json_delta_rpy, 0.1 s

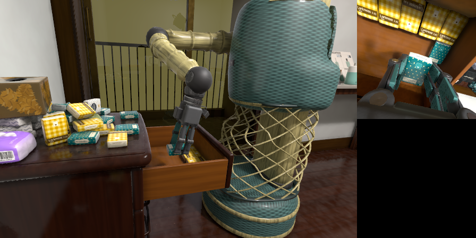R 499 351 600, 24 4 -97, -16 99 1, 47. Base. Camera 580 924 872, -12 -95 -29, -99 12 3

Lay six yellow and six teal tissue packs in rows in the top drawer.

{"arm": {"position": {"x": -4.1, "y": -2.6, "z": -18.9}, "rotation": {"roll": 0.0, "pitch": 0.0, "yaw": -0.7}, "grip": 0.41}}
